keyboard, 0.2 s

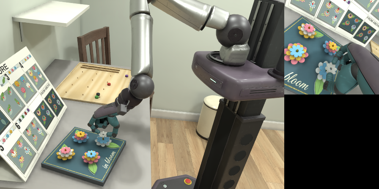R -75 553 694, 0 100 -5, -96 1 26, 12, tips 18 27 107, 18 65 108, 6 44 69, -10 41 61, -22 40 55. Base. Camera 1429, 5 48 88, 99 -11 0

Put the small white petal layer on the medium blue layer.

> f5 x12
